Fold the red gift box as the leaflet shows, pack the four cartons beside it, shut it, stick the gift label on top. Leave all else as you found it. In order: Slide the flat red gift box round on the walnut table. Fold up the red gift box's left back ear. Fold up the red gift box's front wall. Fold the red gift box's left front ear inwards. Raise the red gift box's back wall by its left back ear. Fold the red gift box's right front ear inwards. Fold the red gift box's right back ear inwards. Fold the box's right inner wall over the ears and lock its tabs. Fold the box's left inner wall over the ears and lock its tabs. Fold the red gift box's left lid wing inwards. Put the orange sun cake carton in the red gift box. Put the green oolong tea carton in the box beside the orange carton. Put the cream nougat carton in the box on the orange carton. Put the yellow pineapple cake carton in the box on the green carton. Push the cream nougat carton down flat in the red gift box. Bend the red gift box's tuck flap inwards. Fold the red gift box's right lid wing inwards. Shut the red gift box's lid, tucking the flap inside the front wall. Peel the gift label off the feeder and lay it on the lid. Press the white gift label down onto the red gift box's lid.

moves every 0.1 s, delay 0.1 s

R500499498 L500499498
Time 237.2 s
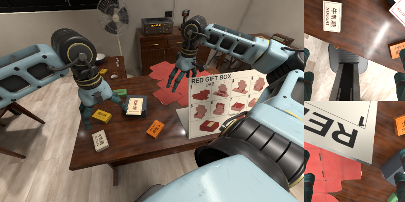C547 R537584362500600500420500440112t519434631i519566631m481566631r481434631e598541317 L462579313500600500580500560112t519566631i519434631m481434631r481566631e413536255 E464547

R500497498 L500497498
R500491498e500490500 L500491498e501492501
R500482498e500481500 L500482499e501483501
R500472498e500472500 L500473499e501474501
R500465498e499466500 L500466498e501469501
R500464498e499464500 L500464498e501467500
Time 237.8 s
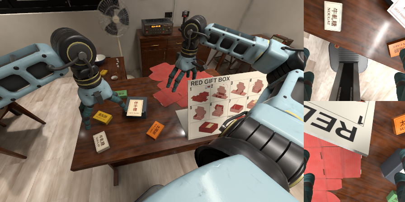C547 R537583362500600500420500440112t519434631i519566631m481566631r481434631e598540317 L462579313500600500580500560112t519566631i519434631m481434631r481566631e413535255 E464547

R500464499e499464500 L500464498e501467500
R500466499e499466500 L499467498e501468500
R500470499e500470500 L499471499e501471501
R500473498e500471500 L499473499e500473501
R500478498e501475500 L500478499e500475501
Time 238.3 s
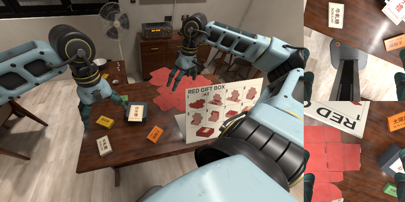C547 R537582362500600500420500440112t519434631i519566631m481566631r481434631e597539317 L462578313500600500580500559112t519566631i519434631m481434631r481566631e413534255 E464547

R500485498e500481500 L500485498
hold
hold
hold
hold
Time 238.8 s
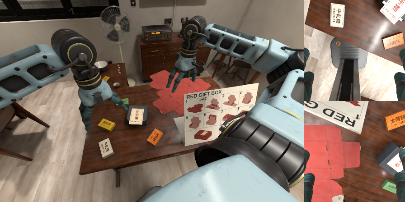C547 R536583362500600500420500440112t519434631i519566631m481566631r481434631e598541317 L462579313500600500580500560112t519566631i519434631m481434631r481566631e413536255 E464547

hold
B500499499
B501495497
B503489494
B505482490
B506475486
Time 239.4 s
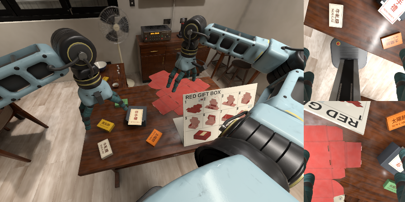C547 R537583363500600500420500440112t519434631i519566631m481566631r481434631e600541319 L462579313500600500580500560112t519566631i519434631m481434631r481566631e415536258 E464547

B508468483
B509462480
B510457477
B511453474
B512448471
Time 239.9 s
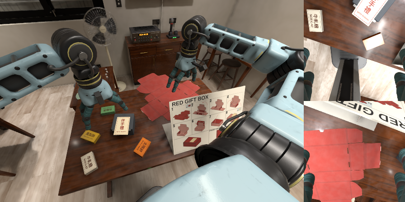C547 R537583362500600500420500441112t519434631i519566631m481566631r481434631e601541319 L462579313500600500580500560112t519566631i519434631m481434631r481566631e416536259 E464547

B513444469
B513441468
B514440467
B514438466
B514437465
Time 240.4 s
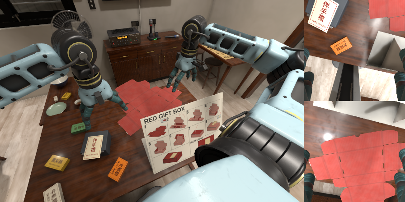C547 R537583362500600500420500441112t519434631i519566631m481566631r481434631e601541319 L462579313500600500580500560112t519566631i519434631m481434631r481566631e416536259 E464547

B514437465
B514439466
B514441467
B513443469
B513446471
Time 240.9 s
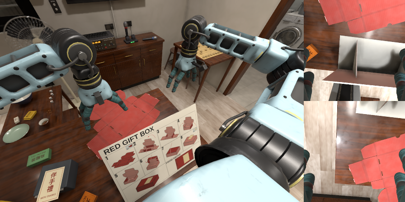C547 R536583362500600500420500441112t519434631i519566631m481566631r481434631e600541318 L462579313500600500580500560112t519566631i519434631m481434631r481566631e415536258 E464547

B512450473
B511455475
B509460477
B508466481
B507472484
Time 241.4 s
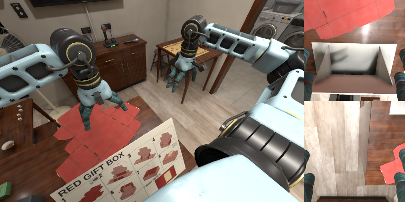C547 R536583362500600500420500441112t519434631i519566631m481566631r481434631e599541317 L462579312500600500580500559112t519566631i519434631m481434631r481566631e413536256 E464547

B505478488
B503485492
B502492496
hold
hold
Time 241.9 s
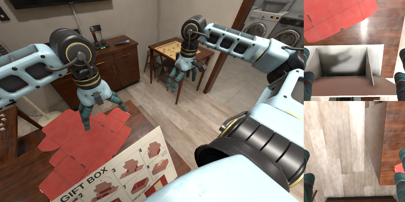C547 R536583362500600500420500440112t519434631i519566631m481566631r481434631e597541317 L462579312500600500580500560112t519566631i519434631m481434631r481566631e412536254 E464547

hold
hold
hold
E502500
E519503
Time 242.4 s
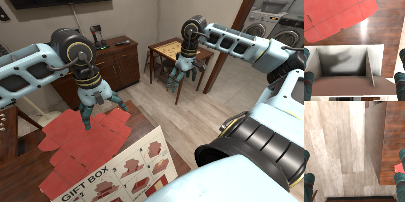C547 R537583362500600500420500440112t519434631i519566631m481566631r481434631e598541317 L462579313500600500580500560112t519566631i519434631m481434631r481566631e413536255 E464547

E548507
E581512
E605516
E612517
E598515
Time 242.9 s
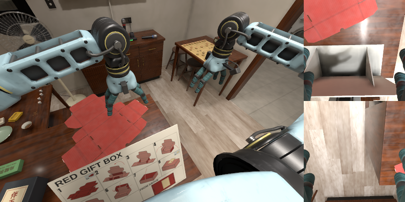C550 R577582345500600500405500470112t519434631i519566631m481566631r481434631e620540282 L491578323500600500595500530112t519566631i519434631m481434631r481566631e425535284 E483550

E566510
hold
hold
hold
hold
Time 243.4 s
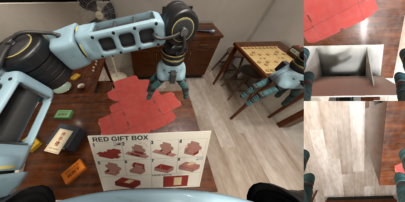C552 R606582320500600500400500499112t519434631i519566631m481566631r481434631e629539248 L517578323500600500600500501112t519566631i519434631m481434631r481566631e443534305 E500553

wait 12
L500500498499500499500
L503500494497500496500
L508500488494500492500e495500500
L514500481490500486500e492499500
L521497473485500480500e486498499
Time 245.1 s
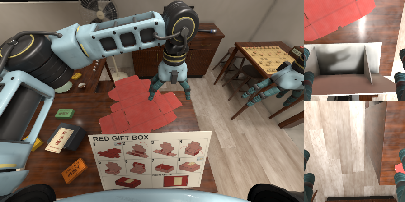C552 R606582319500600500400500499112t519434631i519566631m481566631r481434631e629539247 L519578321505600496600495501112t519566631i519434631m481434631r481566631e442535305 E500553

L528491466480498473500e483499499
L534482460475495467500e477500498
L537470459470490462500e473499497
L539455463465484458500e470500496
L538440473461477455500e467502495
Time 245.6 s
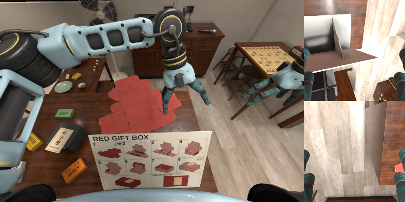C552 R606582319500600500400500499112t519434631i519566631m481566631r481434631e629539247 L532572307543585470590459513112t519566631i519434631m481434631r481566631e433533304 E500553

L533428490457469454500e464504493
L524422514453460456500e462505491
L511425541450452460500e460506489
L494438568447444466500e460506487
L474461590445437474500e458507484
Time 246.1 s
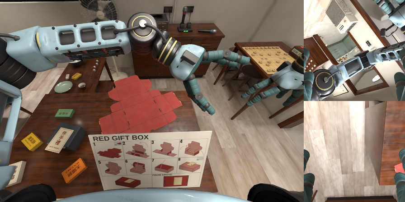C552 R606582319500600500400500499112t519434631i519566631m481566631r481434631e629539247 L545543308593523472536446576112t519566631i519434631m481434631r481566631e419533301 E500553

L451492604444432482500e459509482
L427521607443429491500e459509479
L402547599443429499500e459510476
L382564581443432505500e459511473
L367571557444436510500e459513470
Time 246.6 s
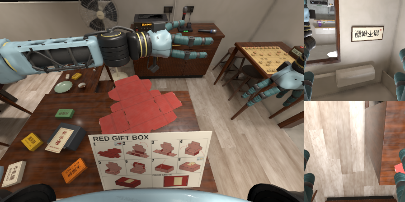C552 R606582319500600500400500499112t519434631i519566631m481566631r481434631e629539247 L522543350584512553446515583112t519566631i519434631m481434631r481566631e402537292 E500553

L360570531445442512500e462513468
L362563504447449513500e465511466
L371553481449457512500e468511465
L385541464453465511500e473508466
L402530454457472508500e478508469
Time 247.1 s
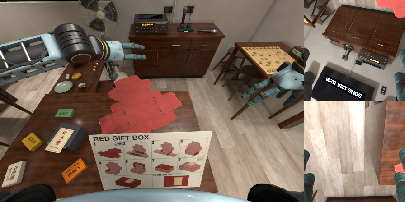C552 R606582319500600500400500499112t519434631i519566631m481566631r481434631e629540247 L468569359530568567407538503112t519566631i519434631m481434631r481566631e388542277 E500553

L420520451462479506500e482506472
L438513453468485505500e487505478
L454507459474490503500
L468503469481493502500
L481501480488496502500
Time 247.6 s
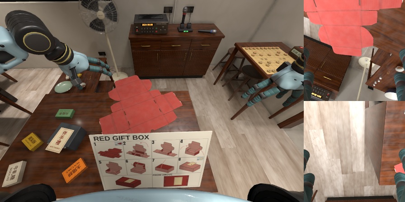C552 R606582319500600500400500499112t519434631i519566631m481566631r481434631e630539247 L440578340512593534409524466112t519566631i519434631m481434631r481566631e382544267 E500553

hold
hold
hold
hold
hold
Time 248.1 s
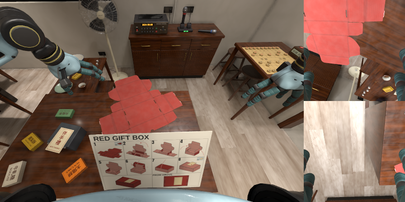C552 R606582319500600500400500499112t519434631i519566631m481566631r481434631e629539247 L436578337510596527410520462112t519566631i519434631m481434631r481566631e381544267 E500553

hold
L499499498
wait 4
R496501498500499502500
R491503498500497505500
R483506498499494509500e500499500
R475508497499492514500e500498499
R466509496499489520500e500497498
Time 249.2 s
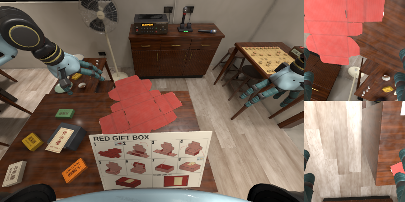C552 R603583319494600499400494495112t519434631i519566631m481566631r481434631e629540248 L436578337510596527410520462112t519566631i519434631m481434631r481566631e381544267 E500553

R458508496500488525500e500498498
R450506496502488531500e500500498
R444503497503489536500e500500499
R440497498505491541500e501503496
R439490502507495544500e501503496
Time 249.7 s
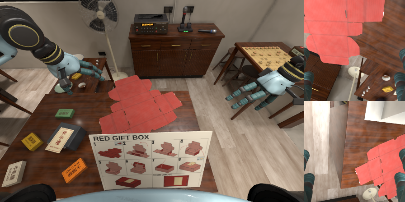C552 R584586318458591496411458480112t519434631i519566631m481566631r481434631e630539247 L436577337510596527410520462112t519566631i519434631m481434631r481566631e381544267 E500553

R442481508509500547500e501503496 L500500498
R448475517511508548500e501503495
R460470527512516548500e501504495
R475470539511526546500e501505495
R495476549509535541500e501504494
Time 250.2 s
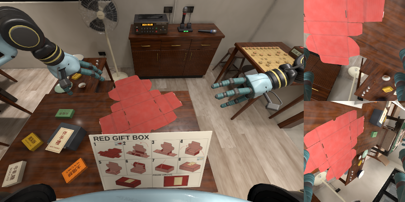C552 R562577323413548509451417475112t519434631i519566631m481566631r481434631e630540245 L436578336510596527410520462112t519566631i519434631m481434631r481566631e381544266 E500553

R516488557505544535500e501504493
R537504561500551527500e501503492
R552516560496557517500e501503490
R551513551495554505500e500502490
R537499537496546493500e500501488
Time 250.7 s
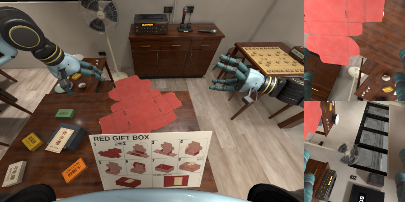C552 R571574348424511564479403491112t519434631i519566631m481566631r481434631e630542242 L436578336510596527410520462112t519566631i519434631m481434631r481566631e381544266 E500553

R522484523496536487500
R512474513492530487500
R507470506487525492500e502512495
R505471500482522495500e502514502
R508482491477516489500e501512507
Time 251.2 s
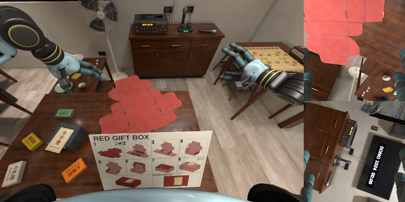C552 R580567358464526589467407514112t519434631i519566631m481566631r481434631e631544239 L436577337510596527410520462112t519566631i519434631m481434631r481566631e381544267 E500553

R515500482474507474500e502509510
R524516473471495461500e501506511
R528524466470483454500e501505511
R529525462469474454500e500503511
R528523460470468458500e501502511
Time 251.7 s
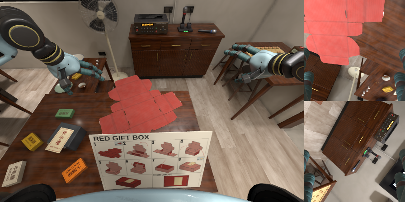C552 R589571349486566574434438542112t519434631i519566631m481566631r481434631e631546241 L436578336510596527410520462112t519566631i519434631m481434631r481566631e381544266 E500553

R526520461472464464500e501501510
R525518463474462469500e500501508
R523515465476462475500e500501508
R520512468478463480500
R518509470480465484500
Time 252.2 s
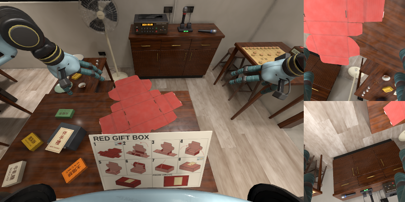C552 R599579334494591540401488513112t519434631i519566631m481566631r481434631e631547243 L436578336510596527410520462112t519566631i519434631m481434631r481566631e381544266 E500553

R516507473482467488500
R513505475484470491500
R511503479486474494500
R509501482488478495500
R507501486490482497500
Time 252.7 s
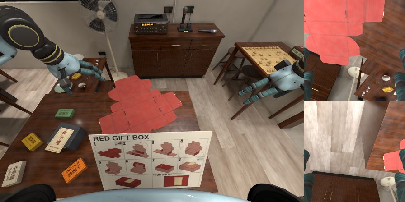C552 R605581323496599517404501471112t519434631i519566631m481566631r481434631e630547244 L436577337510596527410520462112t519566631i519434631m481434631r481566631e381544267 E500553

R505500489493487498500
R503500492495492499500
hold
hold
R499500499500499500500
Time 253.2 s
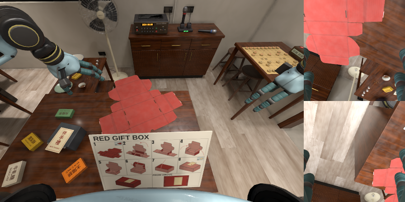C552 R606582320496600508410500457112t519434631i519566631m481566631r481434631e630547245 L436577336510596527410520462112t519566631i519434631m481434631r481566631e381544266 E500553

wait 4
R500499498
hold
hold
R499499498
hold
hold
hold
R486505504t500506500i500494500m500494500r500506500 L499514499t500494500i500506500m500506500r500494500
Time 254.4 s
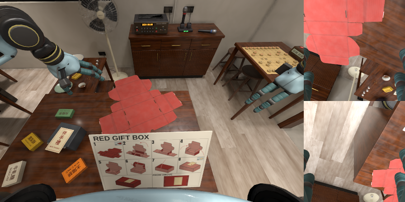C552 R606582319496600508410500456112t519434631i519566631m481566631r481434631e630547244 L436577336510596527410520462112t519566631i519434631m481434631r481566631e381544266 E500553

R472511509t500512500i500488500m500488500r500512500 L499530500t500488500i500512500m500512500r500488500
R457518515t500512500i500488500m500488500r500512500 L499547500t500488500i500512500m500512500r500488500
R449521519t500511500i500489500m500489500r500511500 L498557500t500489500i500511500m500511500r500489500
R444522521t500511500i500489500m500489500r500511500 L499562498500500499500t500489500i500511500m500511500r500489500
R443523521t500511500i500489500m500489500r500511500 L500563498t500489496i500511498m500511498r500489498
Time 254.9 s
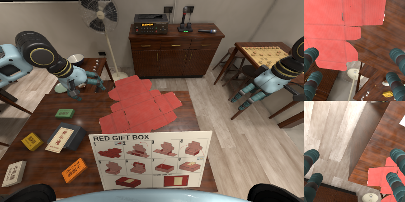C552 R591588325496600507410500456085t519450631i519551631m481551631r481449631e629549255 L436595337510596527410520462085t519550631i519449631m481449631r481551631e380548265 E500553

R443523520t500511500i500489500m500489500r500511500 L500563497t500489490i500511493m500511493r500489493
R443524520t500511500i500489500m500489500r500511500 L500563497t500485484i500512487m500512487r500488487
R442523520t500511500i500489500m500489500r500511500e477510548 L499563498t500486484i500516483m500516483r500484483
R442523521t500511500i500489500m500489500r500511500 L499562498t500488488i500514485m500514485r500487485e504514506
R442523521t500512500i500488500m500488500r500512500 L499558498t500491492i500510489m500510489r500490489e505512508
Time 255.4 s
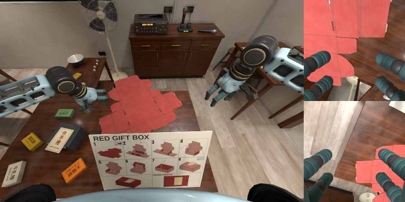C552 R568598334497600507410500457053t519467631i519536632m481536632r481464632e621553274 L436620337510596527410520461043t519529613i519469616m481469616r481531616e381555265 E500553

R443523521501500500500t500512500i500488500m500488500r500512500 L500551498t500492496i500508493m500508493r500492493
R443523520t500506500i500487500m500487500r500513500 L500535498t500498498i500507496m500507496r500493496
R443524520t500506499i500494499m500494499r500506499 L500519498t500497499i500503498m500503498r500497498
R443524520i500494499m500494499r500506499 Li500503499m500503499r500497499
R443524521t500508498i500491497m500491497r500509497 Lt500498499i500502499m500502499r500498499
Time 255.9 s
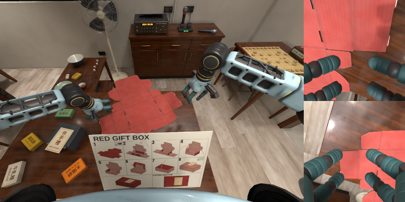C552 R545607342497600507410500457027t519479631i519522631m481522631r481478631e607558290 L436634336510596527410521462028t519522609i519477609m481477609r481523609e382558267 E500553

R444523521t500501500i500499500m500499500r500501500 Lt500496498i500506497m500506497r500494497
R444523521t500506498i500490497m500490497r500510497 Lt500500501i500501500m500501500r500499500
R444524521t500498501i500502501m500502501r500498501e447508526 Lt500501501
R443523521t500498501
R444523521
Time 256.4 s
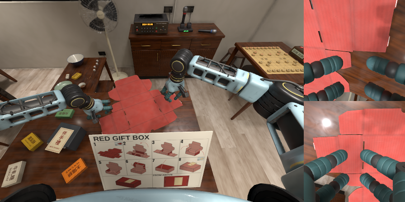C552 R523617351497600507410500457019t519482631i519517630m481517630r481483630e586562302 L436634336510596527410521461025t519521609i519480609m481480609r481521609e382558266 E500553

R444523521
R444523521
R445523521
R448521520
R454519517
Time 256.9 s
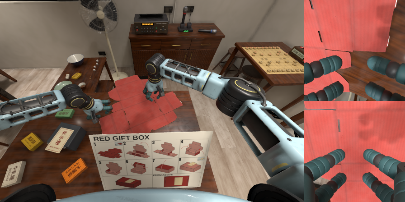C552 R500627359497600506410500457023t519481631i519519631m481519631r481481631e560565306 L436634336510596527410521461026t519521609i519479609m481479609r481521609e382558266 E500553

R469513511
hold
hold
hold
hold
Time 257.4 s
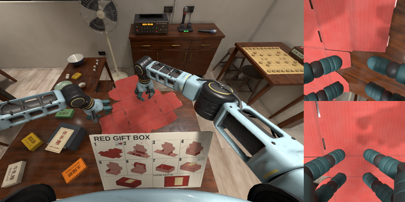C552 R492630362497600507410500457023t519481631i519519631m481519631r481481631e548565304 L437634336510596527410521462026t519521609i519479609m481479609r481521609e383558266 E500553

hold
R500499499
hold
R501498499 L501498499
Re499502501 Le500505500
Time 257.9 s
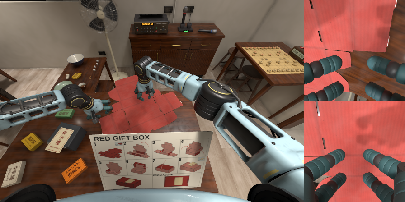C552 R492630363497600508410500457023t519481631i519519631m481519631r481481631e548565304 L437634336510596527410521462026t519521609i519479609m481479609r481521609e383558266 E500553

Re501505502 Le499510499
Re502510503 Le499514498
Re502512503 Le498516498
Re501512502 L501499500e499516499
Re501510502 L501500499e499514499
